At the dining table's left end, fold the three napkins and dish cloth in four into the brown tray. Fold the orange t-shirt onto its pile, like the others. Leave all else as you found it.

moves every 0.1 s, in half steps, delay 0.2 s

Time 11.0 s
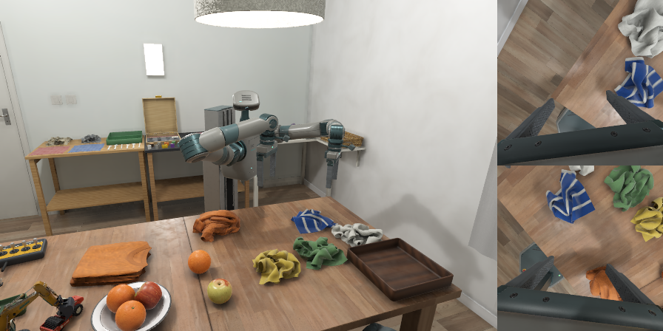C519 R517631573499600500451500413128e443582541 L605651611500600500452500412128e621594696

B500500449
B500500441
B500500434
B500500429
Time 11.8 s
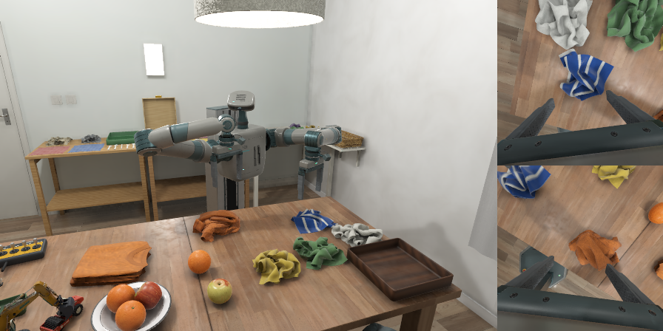C519 R465631570500600501421500438128e387582567 L561651571500600500421500438128e610594645

B500500426
B500500430
B500500436
B500500443
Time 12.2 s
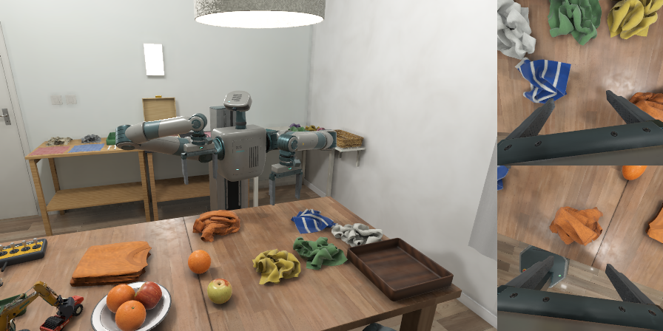C519 R440631576500600501411500455128e359582593 L535651558500600500411500455128e594594618

B500500451
B500500460
B500500469
B500500480
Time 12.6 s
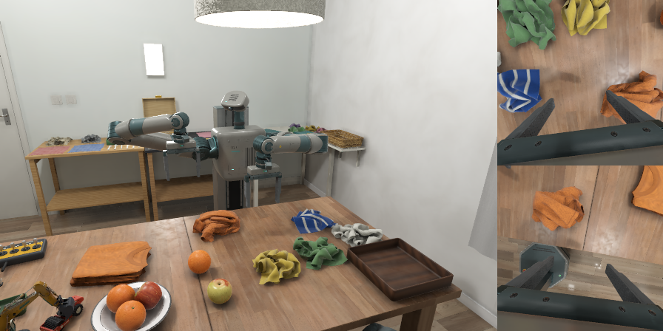C519 R422631585500600501405500470128e344582614 L512651552500600500405500469128e581594602

B500500491
hold
hold
hold
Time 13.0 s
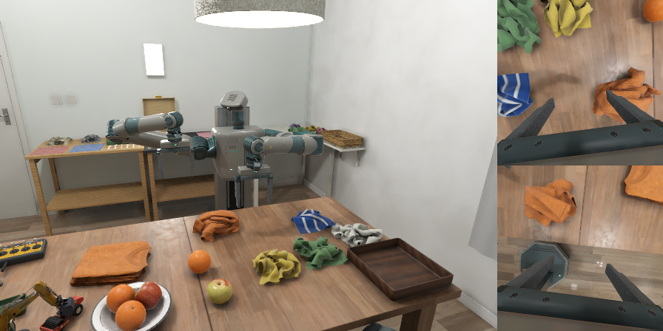C519 R417631587500600501404500473128e341582619 L507651551500600500404500473128e577594598

hold
R517488490496500500500 L528480515496500500500
R535478478492500497500e523480474 L557464529492500497500
R550470467490500497500e530472467 L580450537490500497500
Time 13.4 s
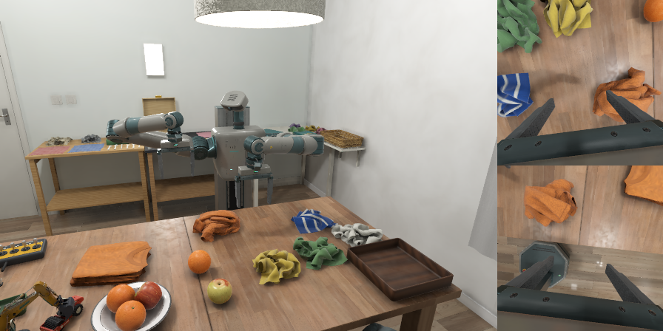C519 R418631587500600500404500473128e342582619 L507650552500600500404500473128e578594599

R552468466488498497500e534468470 L584448542488498497500
R550470465488498497500 L582448541490498497500
R548468465488498497500 L582446541490500497500
R548468465488500497500 L582446541490500497500
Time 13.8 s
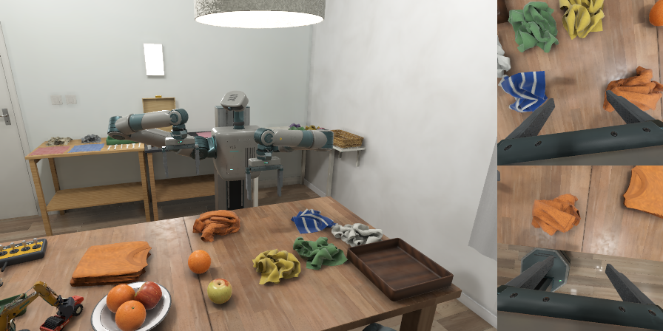C519 R426626580502600494404500472128e347576613 L522641558502600493404500472128e592588606

R550468463488500497500 L584448540490500497500
R552468466488500497500 L582448541490498497500
R550470465488500497500e536462482 L582448541490498497500e564474560
R550470465487500494500e536464484 L582446541491500495500e563466567
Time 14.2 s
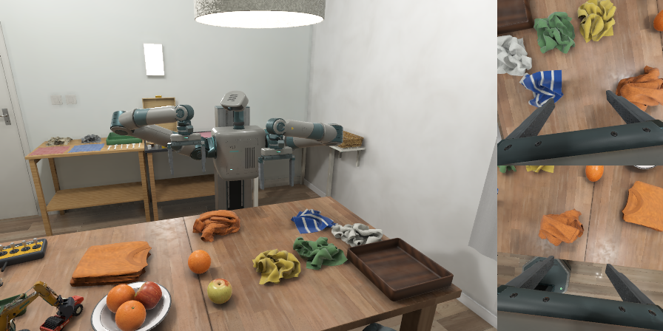C519 R436620573504599487404500472128e354569609 L538631565504599485404500472128e606584615

R548468465487498494500e536466484 L582446541491500495500e560454575
R550468465488498497500e538468482 L582446539488500497500e559458579
R550468465488498497500e540470480 L582446539488498497500
R550468463488500497500e540472482 L584448542490498497500
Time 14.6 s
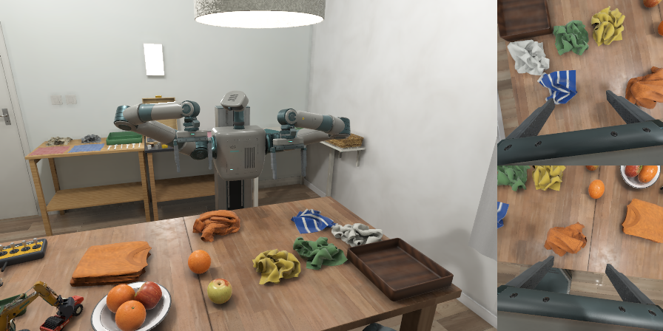C519 R443615567506598480404500472128e360563607 L550623571506598480404500472128e617577628

R550468463488500497500e540472482 L582448541490500497500
R550468465488500497500e540474482 L582448541490500497500
R550468465488498497500e540474484 L582446541489500495500
R550468465487498494500 L582448539491498495500e543482583
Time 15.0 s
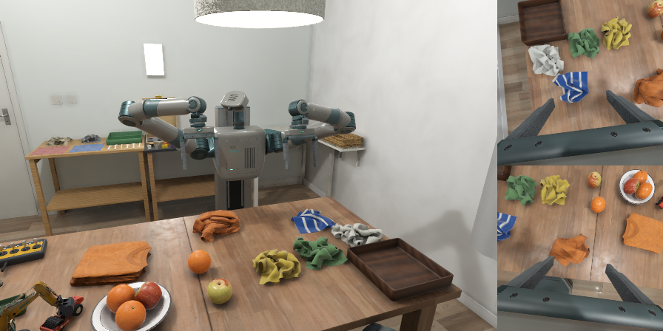C519 R452610560507596474404500472128e367558604 L565614578507596473404499472128e627575642

R546470467488500497500 L576450539490498497500e537480583
R531478479492500497500 L553464528e524486559
R515488490 L526482515496500498500
hold
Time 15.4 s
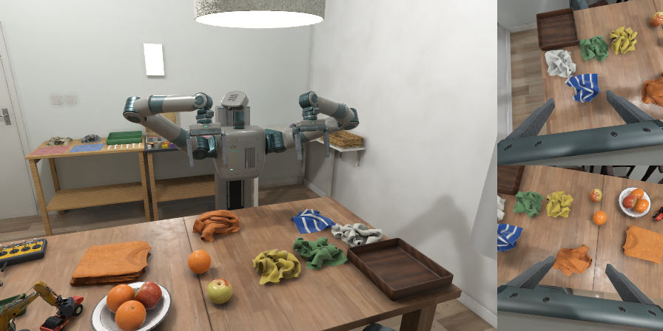C519 R460605554509594468404500471128e373553602 L579605584509594467404499471128e634572655

hold
hold
hold
hold
